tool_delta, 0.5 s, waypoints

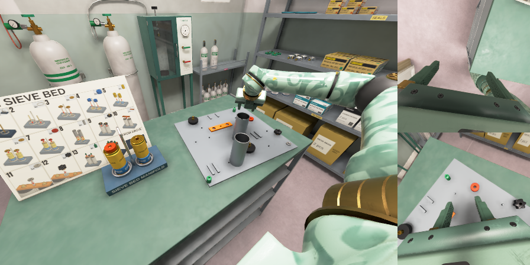R 223 348 592, 15 83 54, 96 0 -27, 51. L -515 227 -52, 0 100 0, 83 0 56, 110. Base. Head -34 40. Camera 459, 0 65 76, 100 0 0

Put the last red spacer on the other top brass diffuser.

R520541581499498502500 L500500500 B500500500 E501500
